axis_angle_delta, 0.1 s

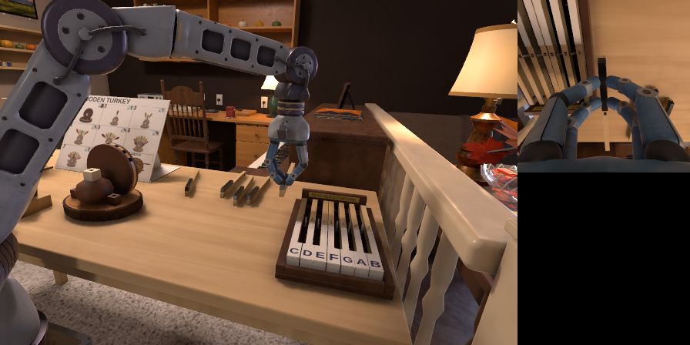R 717 -446 124, 1 1 -100, -3 100 1, 6, tips 18 -11 147, 18 10 146, -18 11 146, -18 -10 146. Camera 77 -564 344, 91 26 -31, 29 -96 3

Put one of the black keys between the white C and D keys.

position: -4.5 -2.9 -0.1; rotation: -0.14 0.12 0.98 0.4; gripper: 0.0; thumb: 0.0 1.2 -0.6; index: 0.0 -1.8 -0.8; middle: 0.0 -1.6 -0.7; ring: 0.0 1.7 -0.8
